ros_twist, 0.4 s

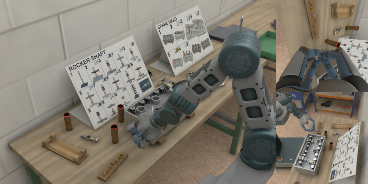R 449 -192 107, 59 -17 -79, 38 -81 46, 10, tips 0 -19 157, 10 0 151, 0 9 152, -21 0 157. Base. Camera 34 570 908, 39 -72 -57, -89 -46 -1

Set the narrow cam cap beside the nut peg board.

twist: {linear: {x: 0.000, y: 0.008, z: -0.141}, angular: {x: 0.00, y: 0.00, z: 0.00}}
gripper: {position: 0.000}
thumb: {thumb_x: 0.000, thumb_y: 0.000, thumb_z: 0.000}
index: {index_x: 0.000, index_y: 0.000, index_z: 0.000}
middle: {middle_x: 0.000, middle_y: 0.000, middle_z: 0.000}
ring: {ring_x: 0.000, ring_y: 0.003, ring_z: 0.000}
cmd_vel: {linear: {x: 0.000, y: 0.000}, angular: {z: 0.000}}
